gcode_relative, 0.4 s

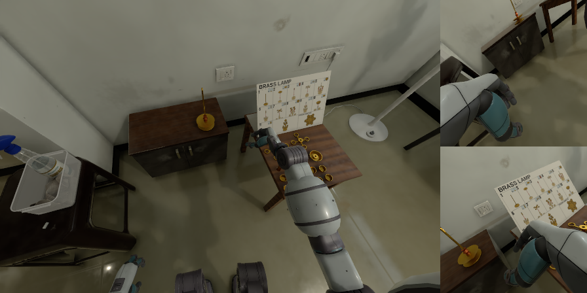R 691 -219 532, 39 64 -66, 80 -59 -10, 30, tips 21 23 153, 21 93 155, 9 54 93. L 200 339 336, -1 0 -100, -100 0 1, 45, tips 21 -25 153, 30 -91 154, 6 -91 154. Base. Head -7 58. Camera 246 -8 1215, 52 -6 -85, -12 -99 0

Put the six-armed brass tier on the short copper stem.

T1 G91 G1 X-15.6 Y-84.3 Z-12.0 A-12.8 B6.3 C-7.0 S27.7
T1 M100 (thumb) 0.4 -0.4 0.0
T1 M100 (index) 0.2 1.0 0.0
T2 G91 G1 X0.0 Y0.0 Z0.0 A0.0 B0.0 C0.0 S45.6
